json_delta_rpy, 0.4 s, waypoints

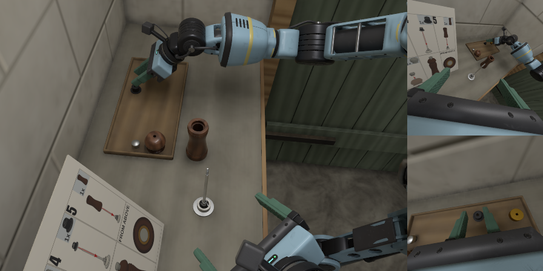R 678 -423 65, 71 4 -70, 5 -100 0, 35. L 413 81 280, 47 -68 -56, -68 -68 25, 110. Base. Camera 462 279 766, 2 -60 -80, -99 -9 5

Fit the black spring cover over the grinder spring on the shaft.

{"right": {"position": {"x": 11.7, "y": -0.7, "z": -38.5}}}
